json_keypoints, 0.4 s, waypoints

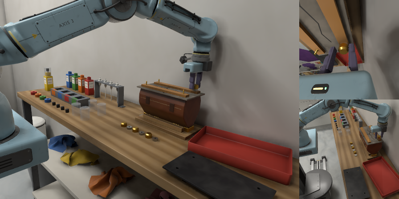R 691 -263 185, 0 1 -100, 100 -3 0, 33. Base. Camera -27 -654 350, 72 63 -28, 67 -74 5
{"arm": {"points": [690.1, -263.7, 305.5, 664.2, -262.3, 185.4, 717.0, -263.8, 185.6]}, "base": [0.0, 0.0, 0.000]}

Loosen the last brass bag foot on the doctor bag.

{"arm": {"points": [689.6, -266.8, 305.6, 663.5, -260.9, 185.7, 715.5, -270.4, 185.5]}, "base": [0.0, -0.1, 0.000]}
